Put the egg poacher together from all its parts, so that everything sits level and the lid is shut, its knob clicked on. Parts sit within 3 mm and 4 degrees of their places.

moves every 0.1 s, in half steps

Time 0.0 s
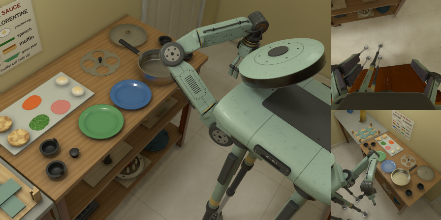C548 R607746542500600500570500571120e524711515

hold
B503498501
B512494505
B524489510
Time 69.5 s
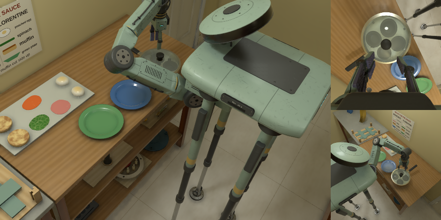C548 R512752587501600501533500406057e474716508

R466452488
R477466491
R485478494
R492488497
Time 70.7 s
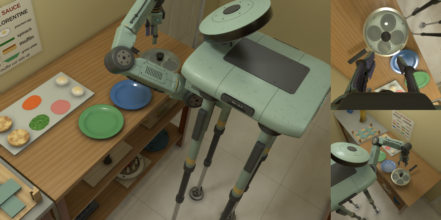C548 R506743585500600500533500406057e475715507

done
